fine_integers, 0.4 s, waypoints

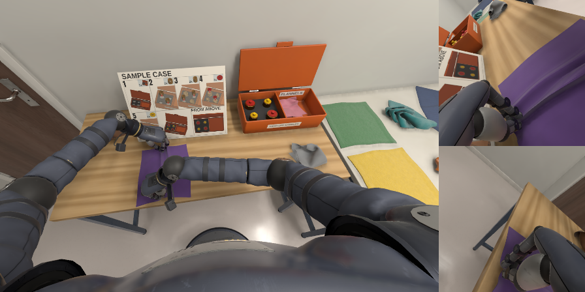R 334 195 866, 0 0 -100, 1 100 0, 0, tips 14 36 125, 23 46 124, 6 49 125, -10 41 57, -21 40 52. L 546 192 866, 0 0 -100, 0 100 0, 0, tips 16 -39 125, 24 -50 126, 6 -49 125, -10 -40 59, -21 -39 53. Base. Head -8 58. Camera 117 -10 1526, 52 -7 -85, -14 -99 0
33446,19464,86620,91,31379,15,0,1433,3554,12475,2346,4580,12422,634,4870,12549,-966,4051,5738,-2145,4025,5224,54645,19222,86607,45,31388,44,0,1601,-3905,12502,2424,-4994,12564,638,-4948,12527,-977,-4012,5897,-2107,-3927,5349,0,0,0,-1385,10132

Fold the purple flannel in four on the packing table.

33317,19500,88751,84,31397,-13,45,2109,7997,9957,1697,2755,11437,341,2781,11213,-1062,4280,5584,-2145,4125,5124,54536,19373,88764,39,31395,30,0,2149,-8388,9857,1646,-2682,11353,341,-2959,11199,-982,-4118,5674,-2104,-4025,5220,-3,0,-3,-1385,10122
